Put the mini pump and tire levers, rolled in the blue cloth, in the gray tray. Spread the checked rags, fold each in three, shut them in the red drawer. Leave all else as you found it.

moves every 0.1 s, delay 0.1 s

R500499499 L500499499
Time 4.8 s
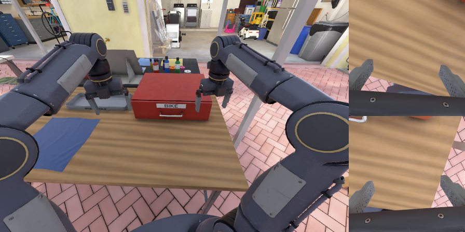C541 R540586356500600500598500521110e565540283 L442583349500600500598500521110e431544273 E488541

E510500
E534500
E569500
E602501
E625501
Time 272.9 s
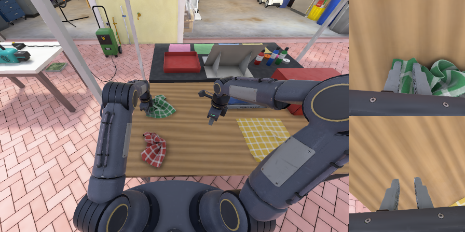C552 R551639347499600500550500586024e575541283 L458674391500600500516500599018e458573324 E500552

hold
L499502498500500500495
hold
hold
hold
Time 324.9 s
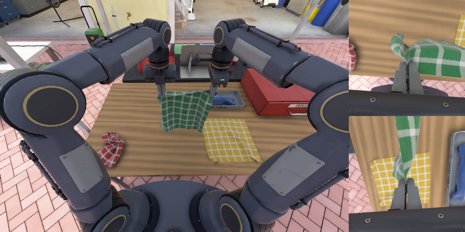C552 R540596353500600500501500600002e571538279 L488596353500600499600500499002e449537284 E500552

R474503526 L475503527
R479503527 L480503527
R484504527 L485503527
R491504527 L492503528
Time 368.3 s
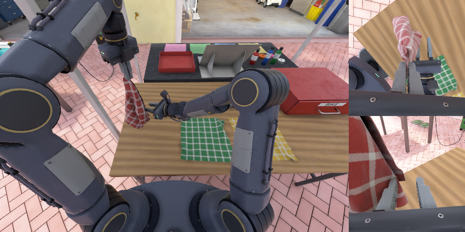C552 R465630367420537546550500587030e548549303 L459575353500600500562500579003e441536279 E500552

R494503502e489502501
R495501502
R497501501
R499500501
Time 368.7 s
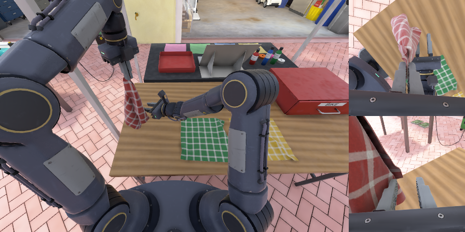C552 R462632368420537546550500587030e543550303 L459575353500600500562500579003e441536279 E500552

R499500500
hold
hold
hold
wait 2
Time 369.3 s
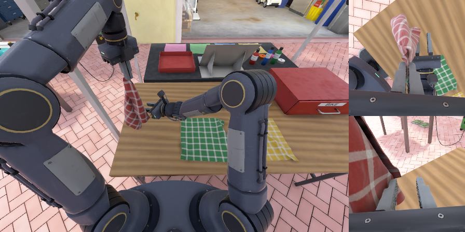C552 R462632369420537546550500587030e543550304 L459575353500600500562500579003e441536279 E500552

R501498498
hold
hold
hold
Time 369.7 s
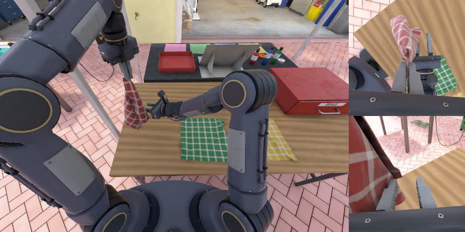C552 R462632368420537546550500587030e543550303 L459575353500600500562500579003e441536279 E500552

hold
hold
hold
hold
hold
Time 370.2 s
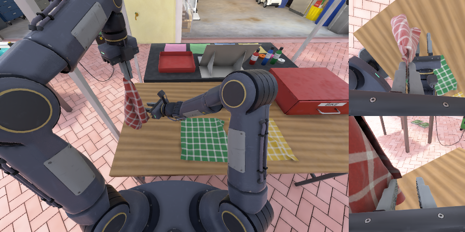C552 R462632368420537546550500587030e543550303 L459575353500600500562500579003e441536279 E500552

R501499500
R501498500
R501497501500501500500
R501497501
R501497502
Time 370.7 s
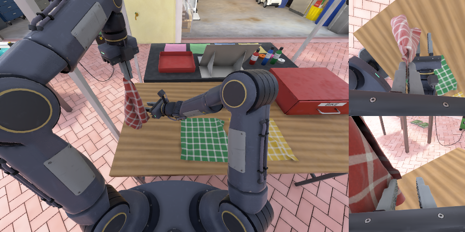C552 R462631369420537547550500586030e543550303 L459575353500600500562500579003e441536279 E500552

R501497502
hold
R500498500
hold
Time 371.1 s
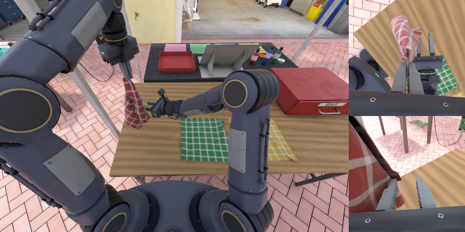C552 R463631370420538547551500586030e543550303 L459575353500600500562500579003e441536279 E500552

hold
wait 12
R500499499500497500500
R500499500500494500500
R500500501500491500500
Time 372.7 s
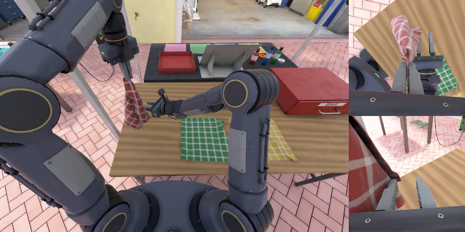C552 R462630370419538546549500587030e544550304 L459575353500600500562500579003e441536279 E500552

R499500500501489500500
R498500499501488500500
R498500499500488500500
R498500500500488500500
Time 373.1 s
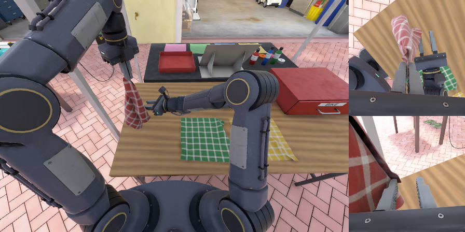C552 R462631370414537534536499593030e547553307 L459575353500600500562500579003e441536279 E500552

R499500500500488500500
R499500499500487500500
R499500499500488500500
R499500499500491500500
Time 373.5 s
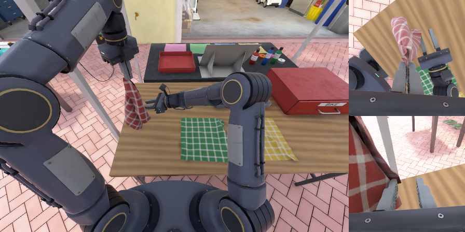C552 R461631371409538518519500598030e547556311 L459575353500600500562500579003e441536279 E500552

R499500499500493500500
hold
hold
hold
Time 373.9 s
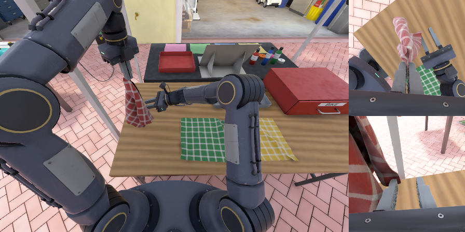C552 R460631370408538508509500600030e545559313 L459575353500600500562500579003e441536279 E500552

hold
hold
hold
hold
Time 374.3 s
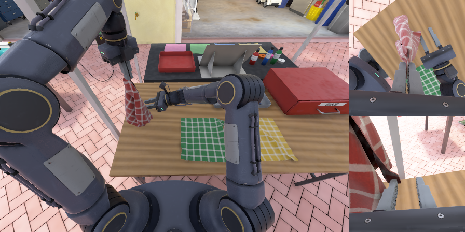C552 R460631371408538508509500600030e545559313 L459575353500600500562500579003e441536279 E500552

hold
hold
hold
hold
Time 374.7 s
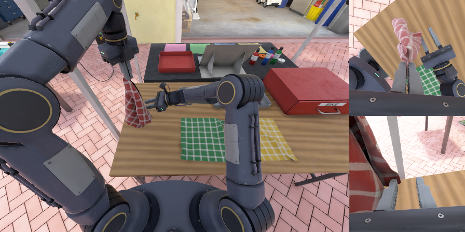C552 R460631371408538509509500600030e545559313 L459575353500600500562500579003e441536279 E500552

hold
hold
hold
hold
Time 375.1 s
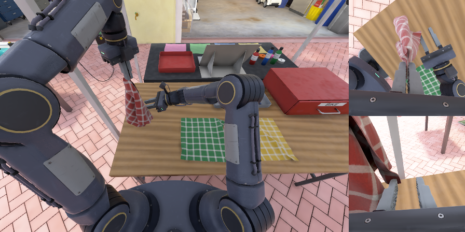C552 R460631371408538509509500600030e545559313 L459575353500600500562500579003e441536279 E500552

hold
hold
hold
hold
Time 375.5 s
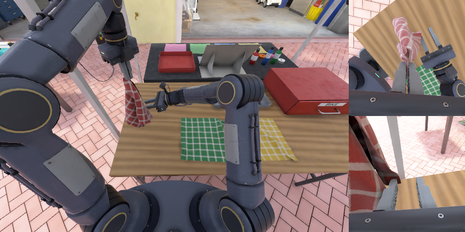C552 R460631371408538509509500600030e545559313 L459575353500600500562500579003e441536279 E500552

hold
hold
hold
hold
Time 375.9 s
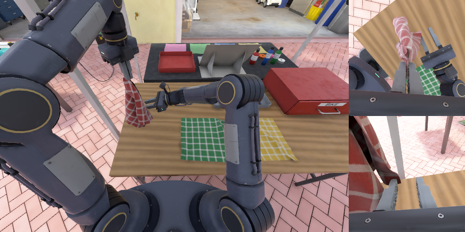C552 R460631371408538509509500600030e545559313 L459575353500600500562500579003e441536279 E500552

hold
hold
hold
hold
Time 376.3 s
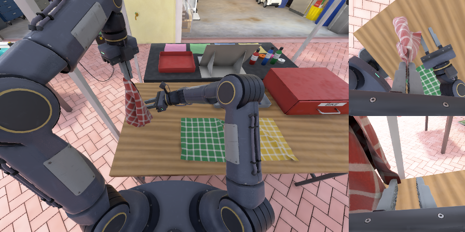C552 R460631371408538509509500600030e545559313 L459575353500600500562500579003e441536279 E500552

hold
hold
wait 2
R502499498500501500500
R503498497500503500500
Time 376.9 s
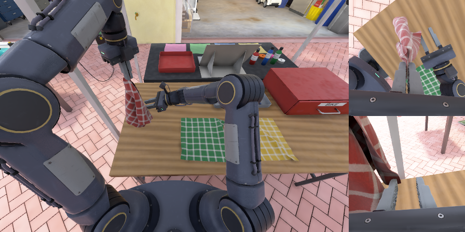C552 R460631371408538509509500600030e545559313 L459575353500600500562500579003e441536279 E500552

R505497495500505500500
R506497494500506500500
R508497494501506500500
R507498495500506500500
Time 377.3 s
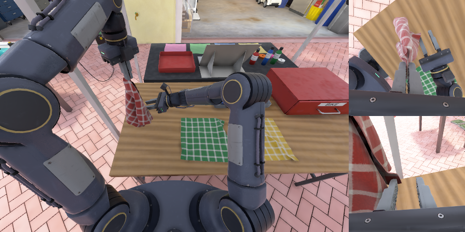C552 R462630369409538515516500599030e547556311 L459575353500600500562500579003e441536279 E500552

R507497495500506500500
R506497494500506500500
R507497494500506500500
R507497494500506500500
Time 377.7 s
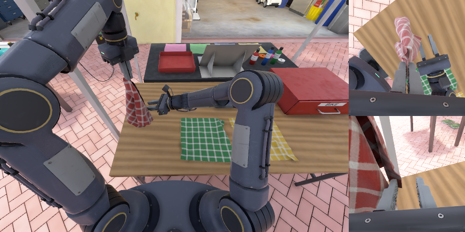C552 R465630367410538522524500597030e550553308 L459575353500600500562500579003e441536279 E500552

R506497495500505500500
R504498496500504500500
R502499497
hold
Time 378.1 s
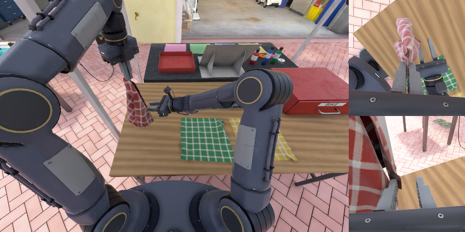C552 R467629366412538529531500595030e553551305 L459575353500600500562500579003e441536279 E500552

hold
hold
hold
hold
hold
